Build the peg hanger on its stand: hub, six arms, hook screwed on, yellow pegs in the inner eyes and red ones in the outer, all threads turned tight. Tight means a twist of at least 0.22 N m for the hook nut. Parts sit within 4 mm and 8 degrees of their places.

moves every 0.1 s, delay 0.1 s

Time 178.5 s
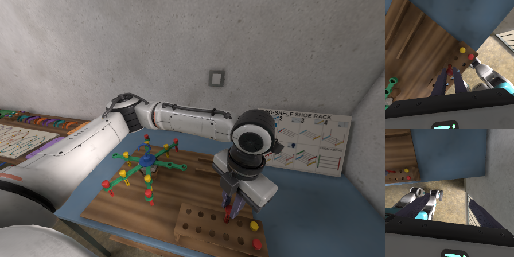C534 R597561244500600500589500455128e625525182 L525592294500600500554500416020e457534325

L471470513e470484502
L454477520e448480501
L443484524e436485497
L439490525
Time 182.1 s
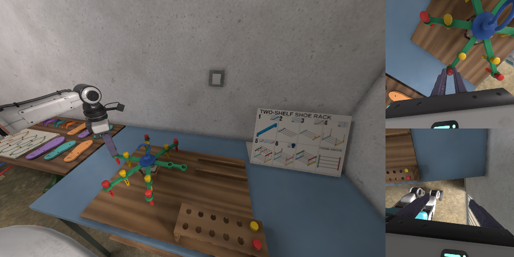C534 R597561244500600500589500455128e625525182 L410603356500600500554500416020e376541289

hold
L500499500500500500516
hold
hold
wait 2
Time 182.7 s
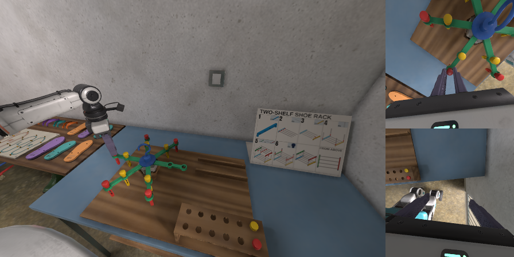C534 R597561244500600500589500455128e625525182 L410603356500600500554500416035e376541289

hold
L500495500
L500486500
L505483496
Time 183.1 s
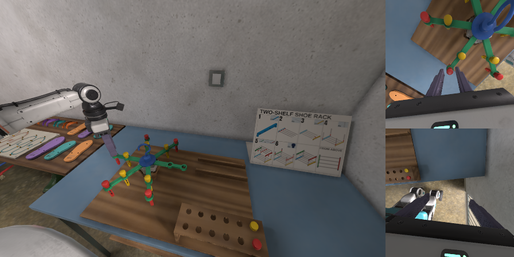C534 R597561244500600500589500455128e625525182 L410600356500600500554500416036e376541290

L513487489
L524492479
L536495468
L545498462
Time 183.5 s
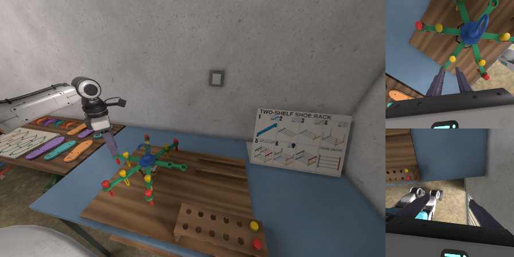C534 R597561244500600500589500455128e625525182 L423596345499600500554501416036e375540288

L550499461
L553500462
Re500501500 L555501464e514499522
L558501468e522497530
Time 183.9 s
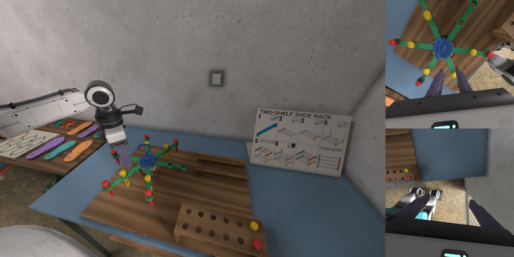C534 R597561244500600500589500455128e625525182 L443596330499600501554501416036e379540294

L559500471e530498537
L560501473e537499540
L561500476e545497541
L562500477e554495540
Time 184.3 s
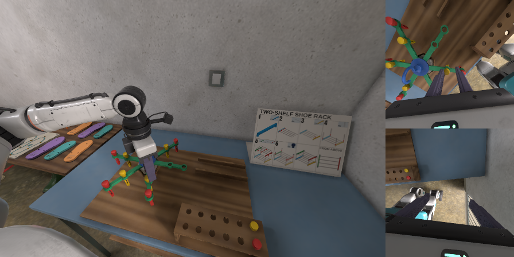C534 R597561244500600500589500455128e625525182 L469596318499600500554501416036e396539311

L562500476499500499500e557495535
L561501476
L561500477
L561500477
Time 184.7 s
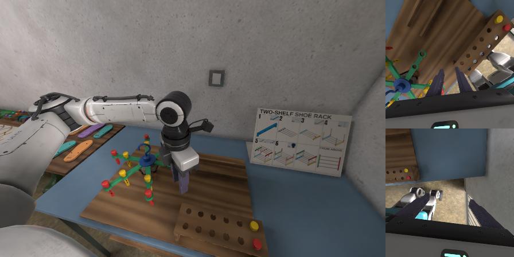C534 R597561244500600500589500455128e625525182 L496596308499600500554501416036e424537324

L561502477
L561503477
L561505478e563499497
L559509478e561501491
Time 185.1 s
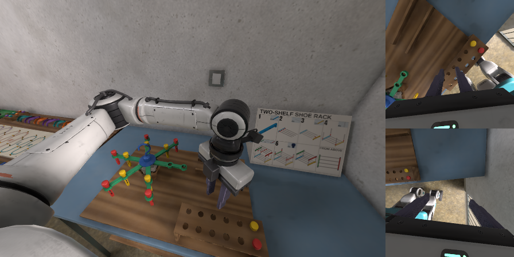C534 R597561244500600500589500455128e625525182 L522597298498600500554501416036e454537326

L558514479e558503486
L549521483
L534526489
L518528494
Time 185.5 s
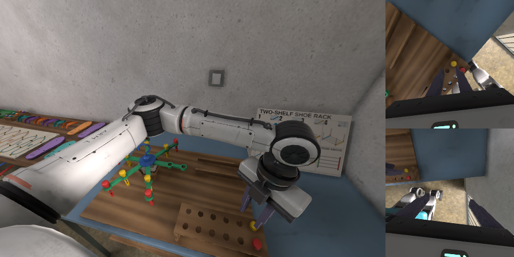C534 R597561244500600500589500455128e625525182 L543605289498600500554501416036e475540320

L507527499
L501520501
L500509501
hold
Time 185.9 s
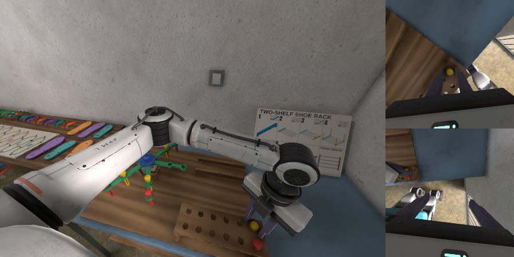C534 R597561244500600500589500455128e625525182 L544614289499600500554500416036e476544319

hold
L500500501500500500464
hold
hold
hold
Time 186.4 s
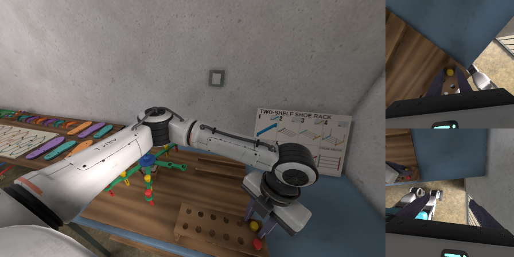C534 R597561244500600500589500455128e625525182 L545614289499600500554500416022e476545319

hold
hold
L500497500
L500485500
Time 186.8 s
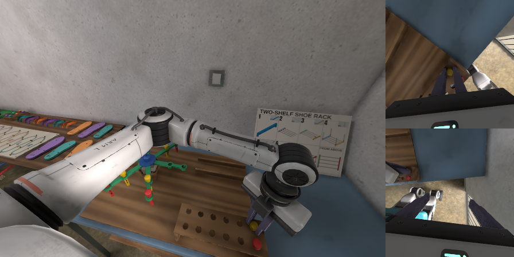C534 R597561244500600500589500455128e625525182 L544612289499600500554500416020e476544319

L500470500
L500456500
L499449500500500500500e499470499
L497458501
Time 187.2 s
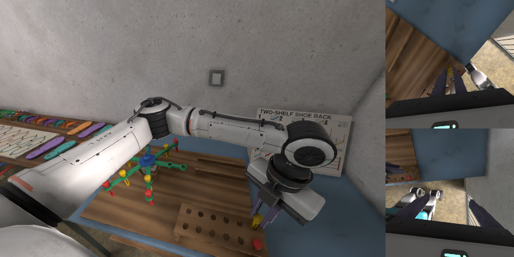C534 R597561244500600500589500455128e625525182 L544596289500600500554500416020e476535319

L493472505
L480481516
L465485527
L453488535
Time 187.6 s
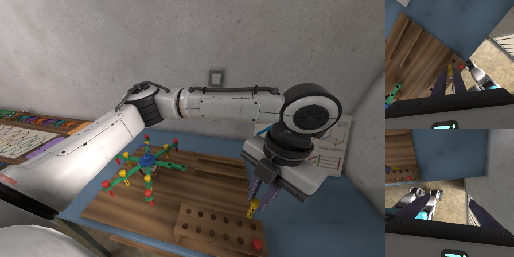C534 R597561244500600500589500455128e625525182 L536586296500600500554500416020e466531322

L447490539
L446492541
L446494541e441493501
L445495541e440490496
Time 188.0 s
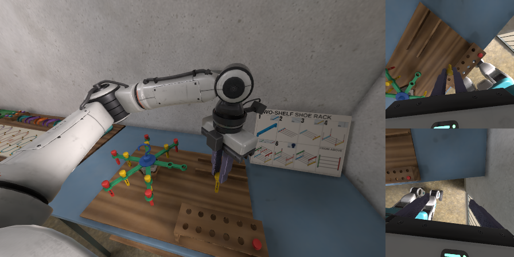C534 R597561244500600500589500455128e625525182 L513582314500600500554499416020e440530326

L445495541e443497492
L445496541e449502489
L446498540
L451500538
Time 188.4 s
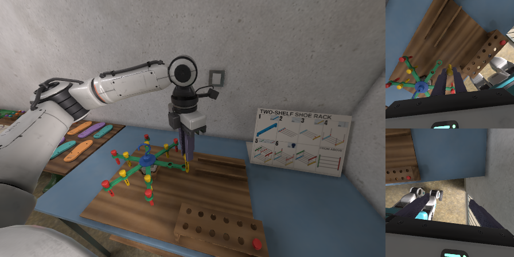C534 R597561244500600500589500455128e625525182 L488580332500600499554499416020e416531321

L457505533
L472509521
L487511510
L496510504
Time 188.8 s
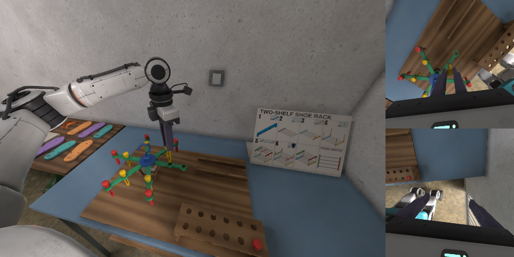C534 R597561244500600500589500455128e625525182 L475583341500600499554499416020e407534318

L499507501
L500504500
hold
hold
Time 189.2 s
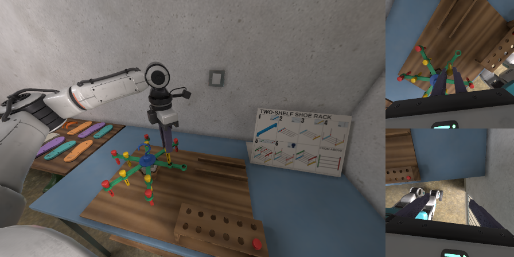C534 R597561244500600500589500455128e625525182 L475585342500600500554500416020e406535318

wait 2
L502500500
L503501500
L502504500
L500507500
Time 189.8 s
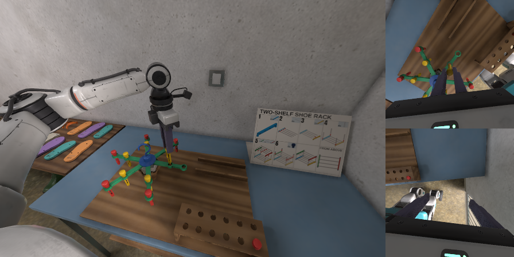C534 R597561244500600500589500455128e625525182 L476586342500600500554500416020e407535318

L499516500
L500526500
L500531500
L500529500e496506498
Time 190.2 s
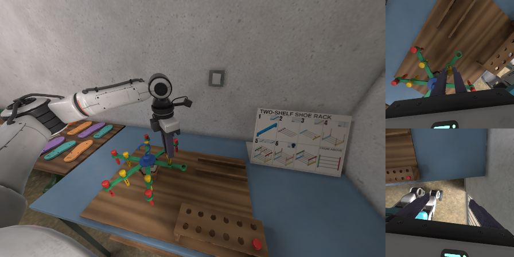C534 R597561244500600500589500455128e625525182 L476598342499600499554500416020e406539318

L500522499
L500514500
L499507500
hold
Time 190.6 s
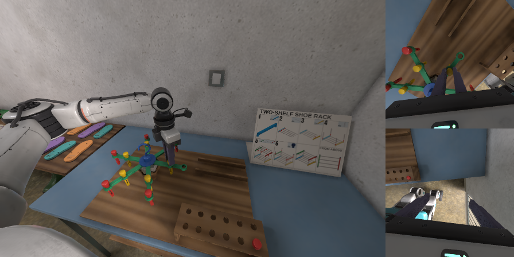C534 R597561244500600500589500455128e625525182 L476603342500600500554500416020e405540317

hold
hold
L500500500500500500516
hold
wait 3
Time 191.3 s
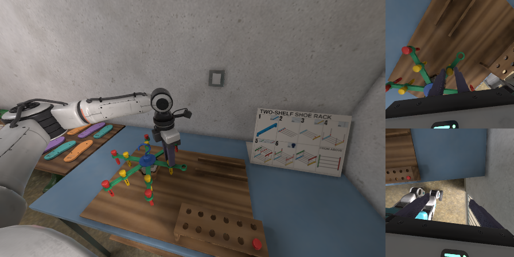C534 R597561244500600500589500455128e625525182 L476603342500600500554500416036e405540317

hold
L500495500
L500486500
L505482496
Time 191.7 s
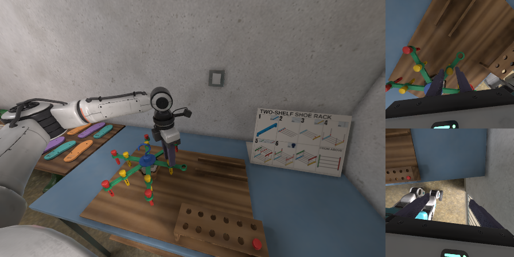C534 R597561244500600500589500455128e625525182 L475600342500600500554500416036e405539317

L512485489
L522491479
L534496468
L543500460
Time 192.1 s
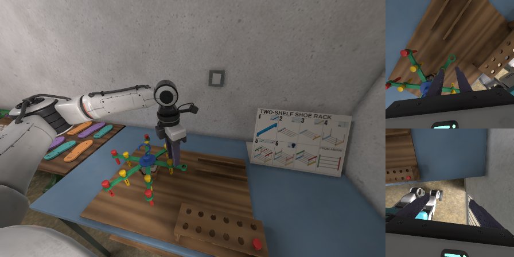C534 R597561244500600500589500455128e625525182 L485596333500600500554500416036e412538320

L547503457e540495514
L547505456e545497513
L546506456e551499510
L547507456
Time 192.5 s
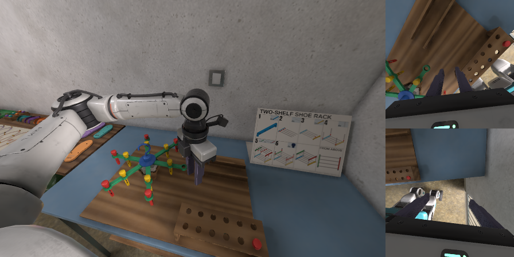C534 R597560244500600500589500455128e625525182 L506597313499600500554501416036e433536326

L547508457
L547507457
L546509456
L545511458
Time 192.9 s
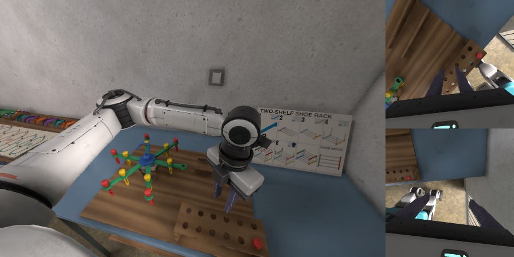C534 R597559244500600500589500455128e625525183 L526600294499600500554501416036e459537325

L543513460
L535514467e543504484
L523515478
L512517489
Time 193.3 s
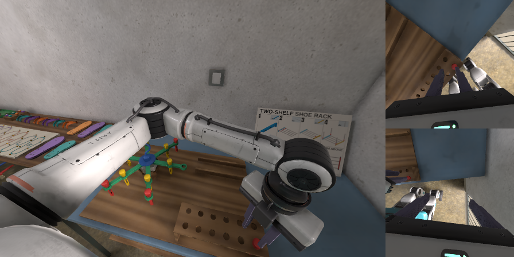C534 R597560244500600500589500455128e625525183 L541607280499600500554501416036e477540319

L504520497
L501516500
L500507500
L500502500
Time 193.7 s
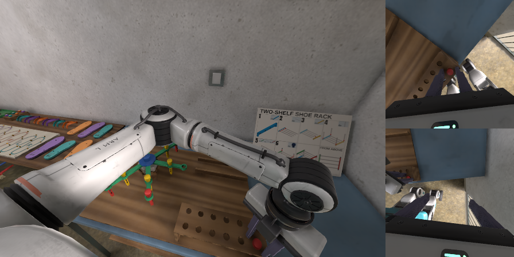C534 R597560244500600500589500455128e625525182 L542613279500600500554500416036e479543318

hold
hold
L499500500500500500464
hold
hold
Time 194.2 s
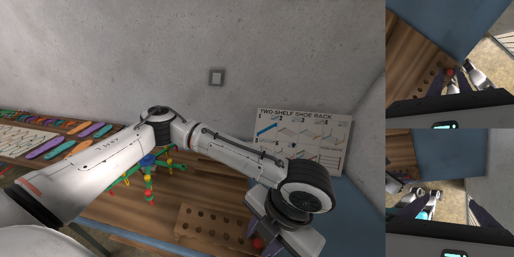C534 R597560244500600500589500455128e625525182 L542613279500600500554500416036e478543318

hold
hold
hold
hold
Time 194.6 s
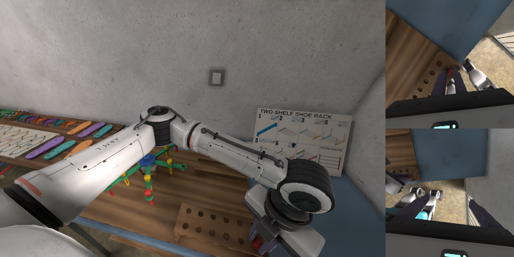C534 R597560244500600500589500455128e625525182 L542613279500600500554500416020e478543318

hold
L501492500
L501479500
L500465500
L500453501
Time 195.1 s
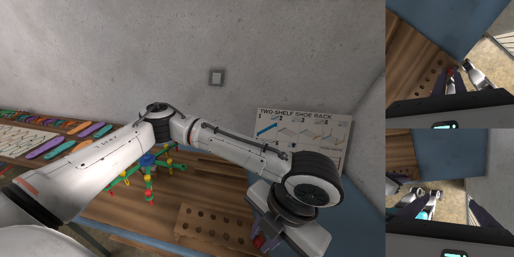C534 R597560244500600500589500455128e625525182 L542602279500600500554500416020e478539318

L499453501
L498464501e498479499
L492475509e491486503
L481482523e476492510
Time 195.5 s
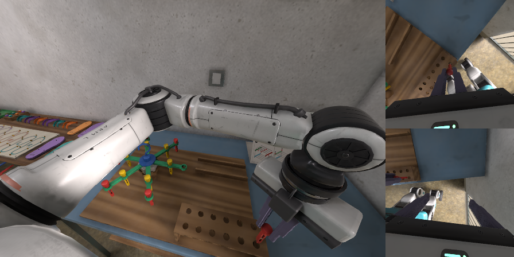C534 R597561244500600500589500455128e625525182 L541588281500600500554500416020e476531318

L470486535e461495515
L462488543
L458490547
L457493548
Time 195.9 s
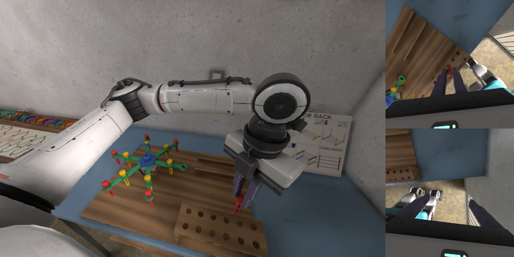C534 R597561244500600500589500455128e625525182 L525583298501600500554499416020e456530325

L457494549e447491503
L457494548e448490499
L457495548e452499497
L457497549e457504495
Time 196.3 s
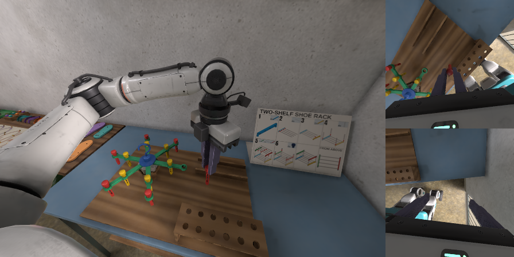C534 R597561244500600500589500455128e625525182 L506580320500600499554499416020e433529325

L460499547
L464503541
L474507529
L487511516
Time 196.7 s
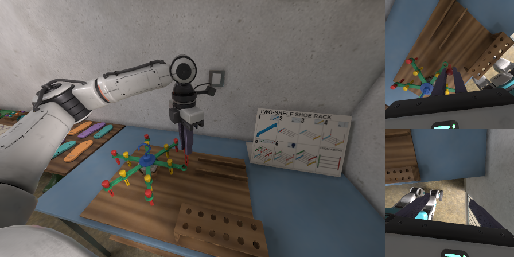C534 R597561244500600500589500455128e625525182 L491581337500600499554499416020e420532323

L496511506
L499508502
L500504500
hold
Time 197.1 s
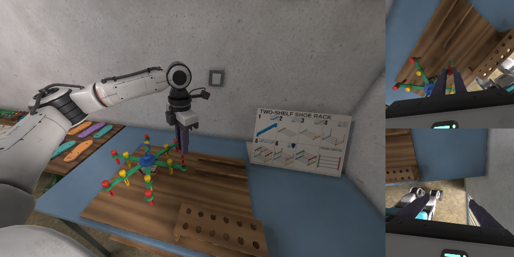C534 R597561244500600500589500455128e625525182 L490585339500600500554500416020e418533323

hold
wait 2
L500501499
L501502498
L501504499
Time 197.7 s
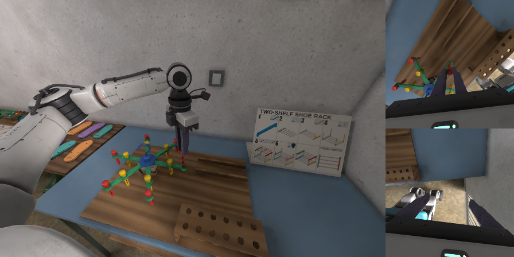C534 R597561244500600500589500455128e625525182 L490585338500600500554500416020e418534323

L500507500
L500516500
L500526500
L500531500
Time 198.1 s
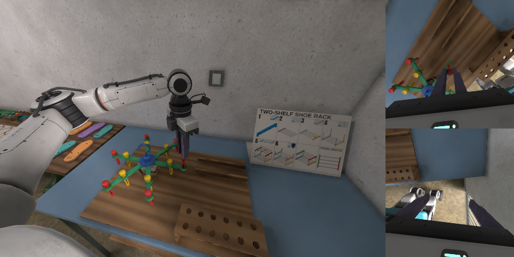C534 R597561244500600500589500455128e625525182 L490592338499600500554500416020e418537323

L500529500e496508499
L500522500
L500514500
L499507500
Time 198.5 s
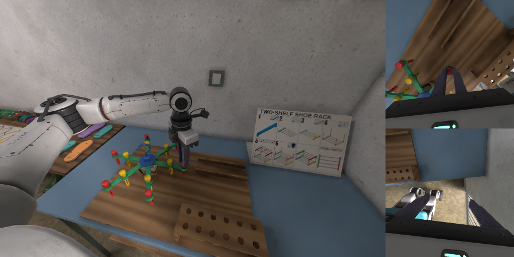C534 R597561244500600500589500455128e625525182 L490603338500600500554500416020e417540323

L500502500
hold
hold
L500500500500499500516
hold
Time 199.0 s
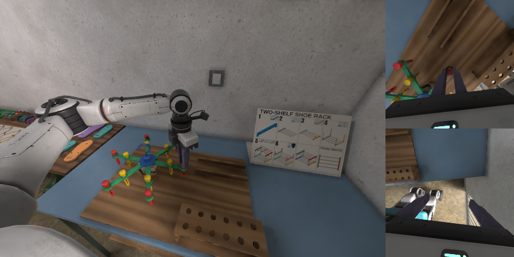C534 R597561244500600500589500455128e625525182 L490603338500600500554500416020e417540323

hold
hold
L500493500
L500480500
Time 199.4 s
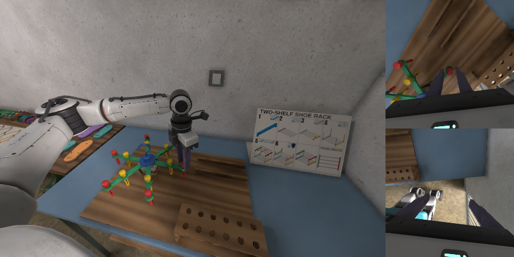C534 R597561244500600500589500455128e625525182 L490603338500600500554500416036e417540323

L500465500
L500452500
L500452500
L501462500
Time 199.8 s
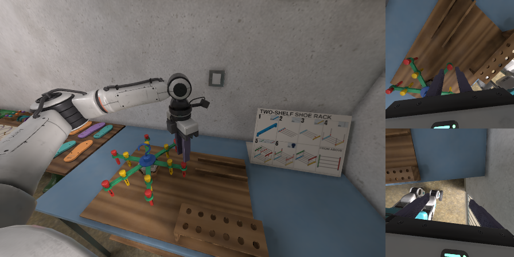C534 R597561244500600500589500455128e625525182 L490586338500600500555500416036e419533323

L500477500
hold
L500499500
hold
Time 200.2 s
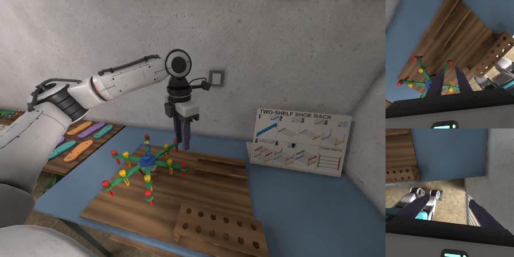C534 R597561244500600500589500455128e625525182 L490578338500600500555500416036e420531323

hold
B500500503
B500500510
B500500521
L499500500 B500500532
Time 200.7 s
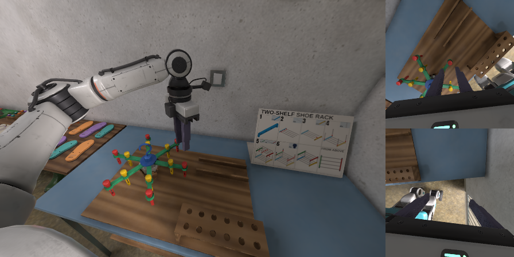C534 R597561244500600500589500455128e625525184 L490578338500600500554500416036e418531322

R499500501 B500500542
L499500500 B500500551
B499500559
B499500565
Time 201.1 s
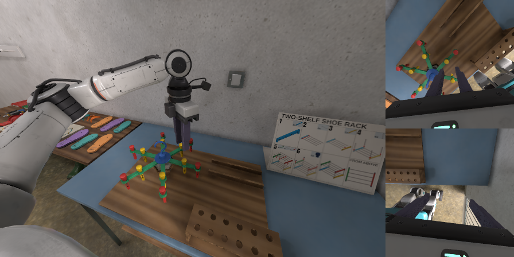C534 R597561244500600500589500455128e625525182 L490578338500600500555500416036e419531323

L499500500 B500500570
R500500501 B501500575
B500500577
B500500577
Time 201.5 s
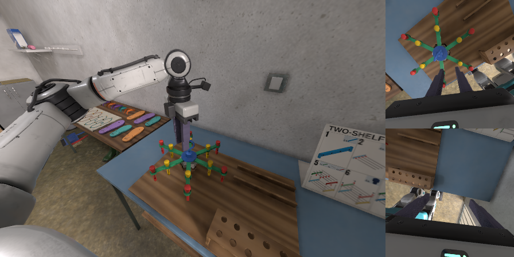C534 R597561245500600500589500455128e626525187 L490578338500600500555500416036e416531320

B500500576
B500500574
B500500571
B500500565
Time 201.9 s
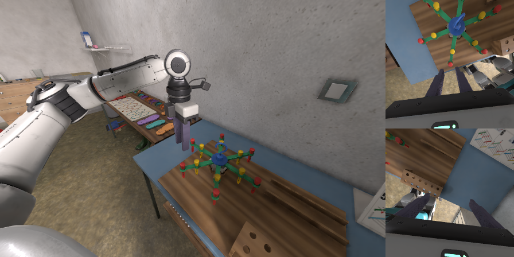C534 R597561245500600499589500455128e626525186 L490578338500600500554500416036e416531321

B500500557
B500500549
R500500499 B500500541
B500500531
